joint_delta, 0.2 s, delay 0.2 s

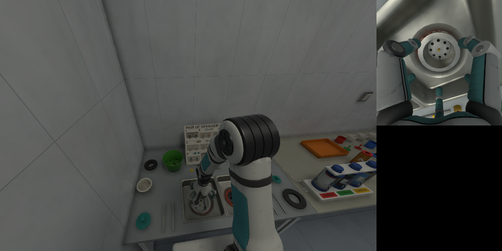R joints -7 21 138 0 21 1, 406 46 852, 0 0 -100, 99 11 0, 125, tips 0 -69 146, 67 -22 146, 42 59 146, -41 57 146, -65 -21 146. Torso joints 684. Base. Camera 29 176 1648, 82 -10 -57, -13 -99 0

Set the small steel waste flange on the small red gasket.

R602462467501575439487t500504500i495502500m496494500r503494500l508502500 B500500500
